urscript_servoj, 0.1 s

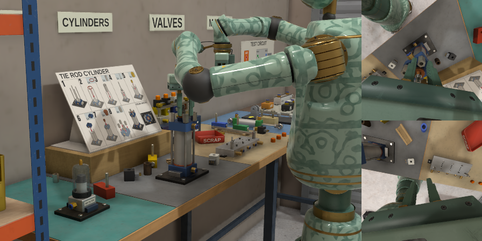R joints 114 47 -99 113 139 -109 88, 420 -201 281, -1 0 -100, 20 -98 0, 25. L joints 80 18 -67 93 129 -140 -116, 471 65 226, 1 0 -100, 87 50 1, 25. Torso joints 385. Base. Camera -16 1530 506, 32 -93 -20, -95 -33 0
servoj([1.9846, 0.8219, -1.7335, 1.9761, 2.4222, -1.8949, 1.5377]) # right
rq_move(197) # right
servoj([1.3937, 0.3134, -1.1616, 1.6285, 2.2593, -2.4434, -2.0285]) # left
rq_move(197) # left
set_torso([0.385])
set_base([0.000, 0.000, 0.0000])

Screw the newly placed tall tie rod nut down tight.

servoj([1.9868, 0.8218, -1.7335, 1.9759, 2.4244, -1.8961, 1.5384]) # right
servoj([1.4030, 0.3165, -1.1714, 1.6314, 2.2620, -2.4325, -1.9777]) # left
rq_move(181) # left
set_base([0.000, 0.000, 0.0002])
